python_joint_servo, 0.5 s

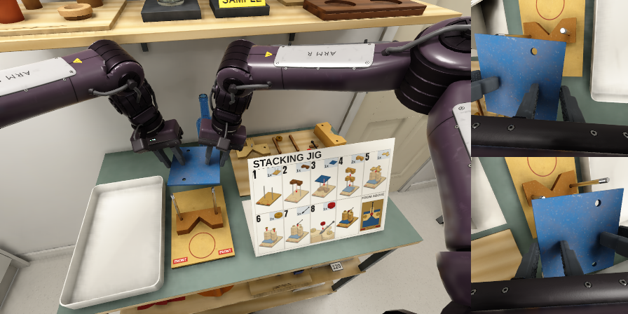R joints 111 24 -112 88 -63 23 -12, 544 -41 1071, 4 24 -97, 16 95 25, 31. L joints 107 23 -108 77 -72 27 -42, 561 70 1071, -4 -24 -97, 15 96 -24, 31. Torso joints 801. Base. Head -11 46. Camera 136 -15 1512, 67 -14 -73, -20 -98 0
right.servo_j([1.933, 0.414, -1.948, 1.539, -1.092, 0.394, -0.208])
right.gripper.move(0.031)
left.servo_j([1.859, 0.402, -1.881, 1.352, -1.250, 0.468, -0.731])
left.gripper.move(0.031)
torso.move(0.801)
base.move(0.000, 0.000, 0.000)
head.move(-0.199, 0.809)

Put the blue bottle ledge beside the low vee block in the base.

right.servo_j([1.919, 0.488, -1.801, 1.897, -1.178, 0.147, 0.498])
right.gripper.move(0.030)
left.servo_j([1.961, 0.353, -2.011, 1.403, -1.211, 0.642, -1.111])
left.gripper.move(0.030)
